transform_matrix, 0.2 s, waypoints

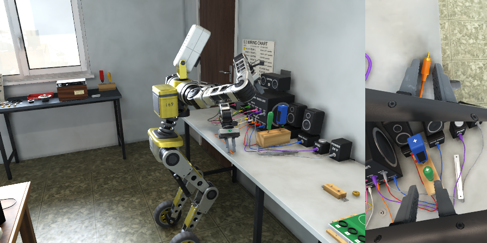R 401 -261 331, 57 -8 -82, -16 -99 -1, 26. L 218 -282 16, -13 -55 -82, -97 24 0, 23. Base. Camera -505 -1565 698, 31 89 -33, 94 -34 -4
right matrix: 0.809 -0.155 0.567 0.401 -0.132 -0.988 -0.083 -0.261 0.573 -0.008 -0.819 0.331; gripper: 0.026
left matrix: -0.195 -0.972 -0.133 0.218 -0.799 0.237 -0.553 -0.282 0.568 -0.001 -0.823 0.016; gripper: 0.023
base: 0.000 0.000 0.000

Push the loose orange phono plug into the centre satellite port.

right matrix: 0.796 -0.243 0.554 0.394 -0.200 -0.970 -0.138 -0.355 0.571 -0.001 -0.821 0.321; gripper: 0.027
left matrix: -0.186 -0.974 -0.126 0.220 -0.800 0.225 -0.557 -0.280 0.571 -0.003 -0.821 0.025; gripper: 0.000
